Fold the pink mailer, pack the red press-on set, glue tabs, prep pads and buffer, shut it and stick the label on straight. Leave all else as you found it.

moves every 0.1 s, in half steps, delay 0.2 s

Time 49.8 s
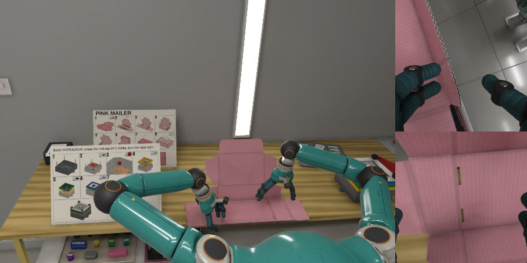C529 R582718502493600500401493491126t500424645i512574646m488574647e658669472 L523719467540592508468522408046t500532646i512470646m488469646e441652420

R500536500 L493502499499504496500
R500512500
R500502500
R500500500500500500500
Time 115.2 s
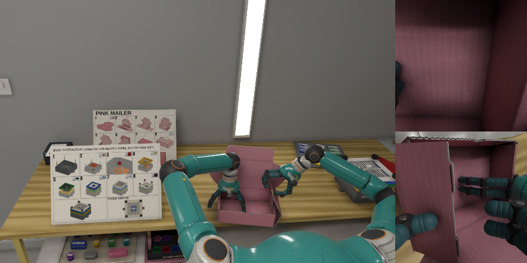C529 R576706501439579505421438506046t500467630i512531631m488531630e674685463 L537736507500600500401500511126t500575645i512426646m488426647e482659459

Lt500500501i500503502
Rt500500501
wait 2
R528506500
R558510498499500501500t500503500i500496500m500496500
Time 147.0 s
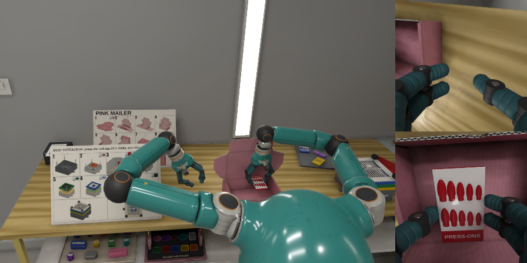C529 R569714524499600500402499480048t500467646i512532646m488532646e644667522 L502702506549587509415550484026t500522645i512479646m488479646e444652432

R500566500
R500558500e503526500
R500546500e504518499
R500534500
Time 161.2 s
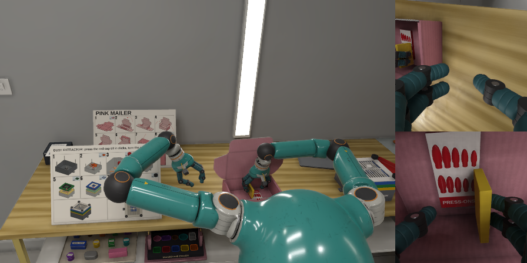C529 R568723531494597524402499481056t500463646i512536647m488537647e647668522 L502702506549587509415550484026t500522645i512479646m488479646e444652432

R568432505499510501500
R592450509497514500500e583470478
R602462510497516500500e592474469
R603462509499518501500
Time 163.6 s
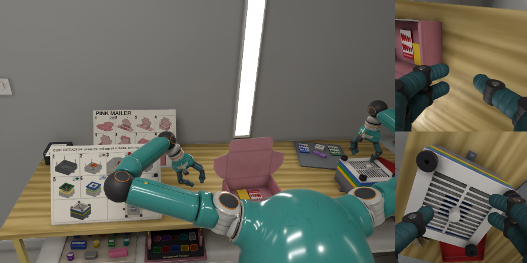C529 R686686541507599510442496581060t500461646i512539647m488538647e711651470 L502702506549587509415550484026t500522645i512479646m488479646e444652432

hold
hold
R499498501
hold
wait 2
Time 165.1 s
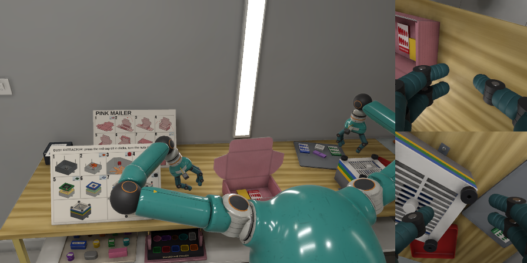C529 R674686564505599511429496570060t500461646i512539647m488538647e711651503 L499702499547587517419550470026t500522645i512479646m488479646e457652414

B514470556
B512474550
B510478540
B507484530
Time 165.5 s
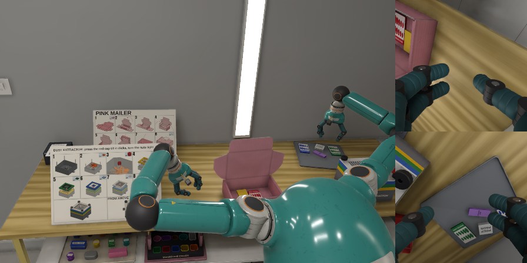C529 R661686584503599512419496558060t500461646i512539647m488538647e707651525 L498702492544587524424550458026t500522645i512479646m488479646e467652403

B504490518
hold
hold
R512512517 B500500500
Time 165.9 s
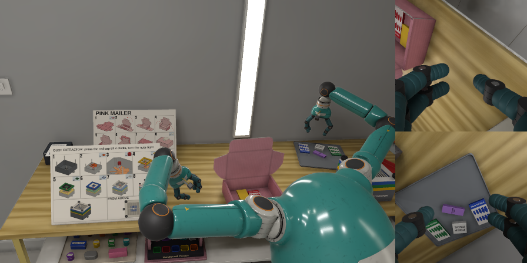C529 R651686596502599512414496550060t500461646i512539647m488538647e703651541 L498702488541587528429550451026t500522645i512479646m488479646e476652396

R526526539
R538538559
R542544566
R545546569
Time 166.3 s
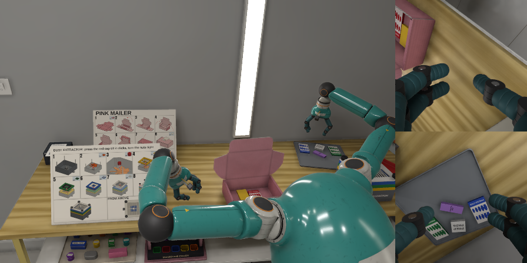C529 R654689601502599512413496550060t500461646i512539647m488538647e702653542 L498702488541587528429550450026t500522645i512479646m488479646e476652396

R545546569
R543546570
R546546570
R546546570
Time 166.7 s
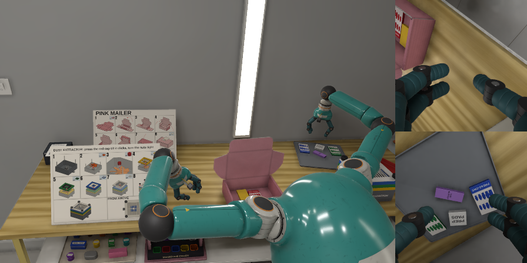C529 R662698615502599512414495550060t500461646i512539647m488538647e700655545 L498702488541587528429550450026t500522645i512479646m488479646e476652396

R543544567
R536538558
R529530548
R516518527
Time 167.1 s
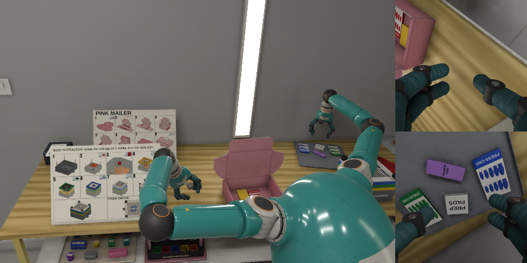C529 R672708630502599512414495550060t500461646i512539647m488538647e693661552 L498702488541587528429550450026t500522645i512479646m488479646e476652396

hold
hold
R500498500
hold
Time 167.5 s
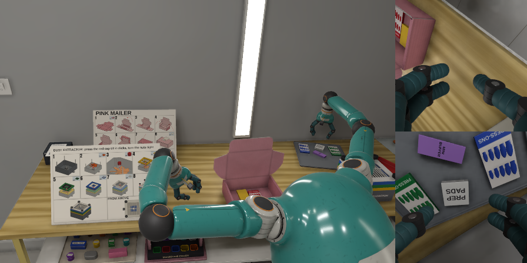C529 R676713636502599513414495550060t500461646i512539647m488538647e687664555 L498702488541587528429550450026t500522645i512479646m488479646e476652396

R501504501t500498500i500501500m500502500
R507520507
R514540514
R519560518i500501500
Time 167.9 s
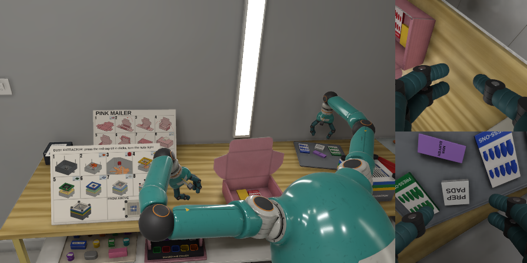C529 R677714637502599513414495550062t500459646i512539647m488539647e687664556 L498702488541587528429550450026t500522645i512479646m488479646e476652396

R523568520
R516562513
R506550506e493516504
R501536501
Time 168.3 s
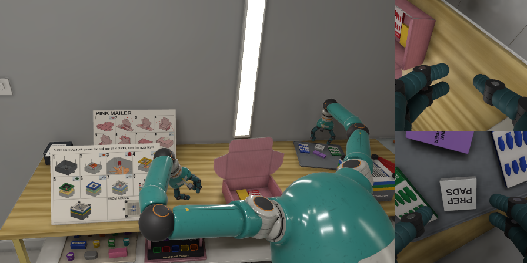C529 R681728641502599513414495550063t500459646i512539647m488540647e683671558 L498702488541587528429550450026t500522645i512479646m488479646e476652396

R500526500t500504500i500496500m500496500
R500516500t500512500i500488500m500488500
Rt500512500i500488500m500488500
Rt500502500i500498500m500499500
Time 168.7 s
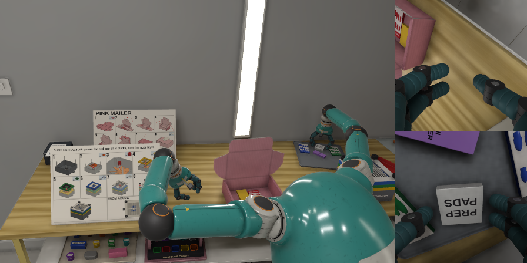C529 R681734641502599513414495550056t500463646i512536647m488536647e683673558 L498702488541587528429550450026t500522645i512479646m488479646e476651396

Rt500505499i500496499m500496499
Rt500508498i500494499m500494499
R501496499t500510498i500492499m500492499
R500472494t500509498i500492499
R497444489500498500500t500509498m500493498
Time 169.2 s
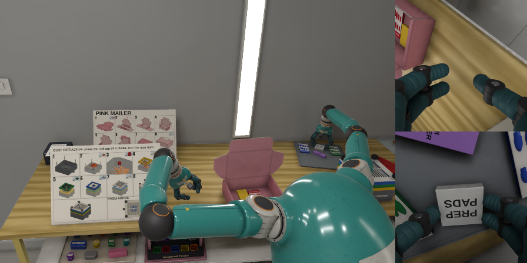C529 R681734641502599513414495550044t500469645i512530647m488530647e683673558 L498702488541587528429550450026t500522645i512479646m488479646e476651396

R493426482
R487420476499494499500
R467428465499484499500
R447442454500474500500
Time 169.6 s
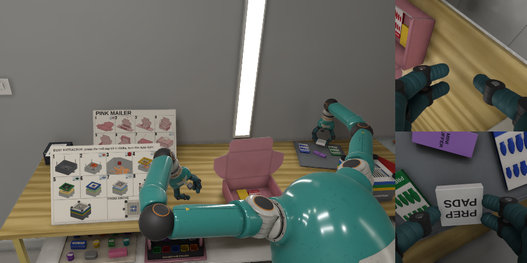C529 R679719637502599513412496548044t500469645i512530647m488530646e688666555 L498702488541587528429550450026t500522645i512479646m488479646e476651396

R431460444500464500500
R420474442500456500500
R414482442499454499500
R413482440497454500500e508482489
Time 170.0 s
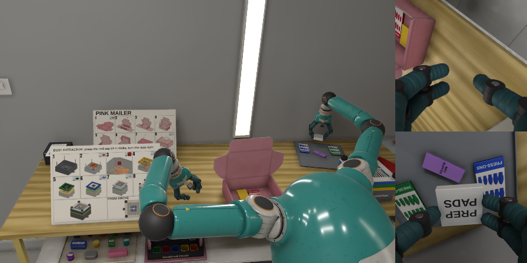C529 R668710627500599514404496528044t500469645i512530647m488530646e695661550 L498702488541587528429550450026t500522645i512479646m488479646e476651396

R412482439497454500500
R413482440500454500500 L503500503
R413482440500452500500 L514498520
R413482440497452500500 L529500539
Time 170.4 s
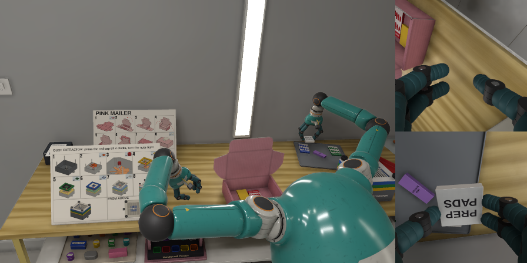C529 R646705612496599514401498489044t500469645i512530647m488530646e697657548 L498702488541587528429550450026t500522645i512479646m488479646e476652396

R413484443497454500500 L542500555
R416484443499456499500 L547502563500502500500
R426484450500460500500 L545500557
R440488458500468500500 L536500546
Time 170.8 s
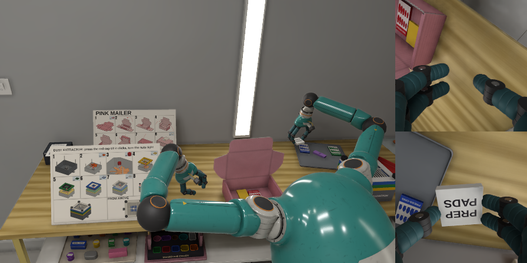C529 R630702600493599512409498459044t500469645i512530647m488530646e695657550 L505702497541587528429550451026t500522645i512479646m488479646e473651404

R466492475500482500500 L520500525
R489496492 L506500508
R499500499499498501500
hold
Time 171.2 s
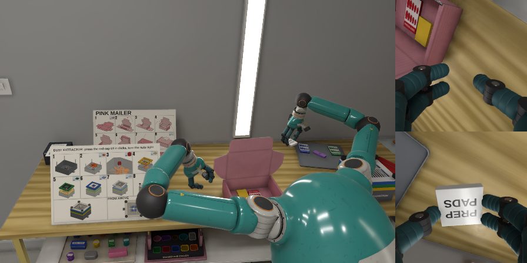C529 R619699593492599511418499442044t500469645i512530647m488530646e690658553 L511702505541587528428550451026t500522645i512479646m488479646e471651415

hold
hold
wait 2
R501500501
hold
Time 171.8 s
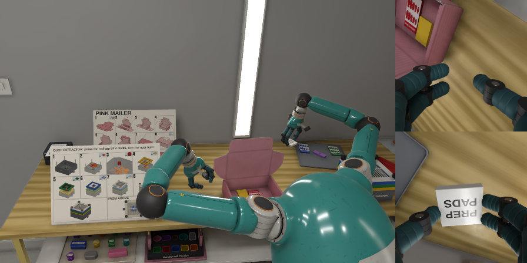C529 R619699593491599510419498442044t500469645i512530647m488530646e690658553 L511702505541587528428550451026t500522645i512479646m488479646e471651415

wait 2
B499501499
B498505494
B495511487
B493516480
B491521475
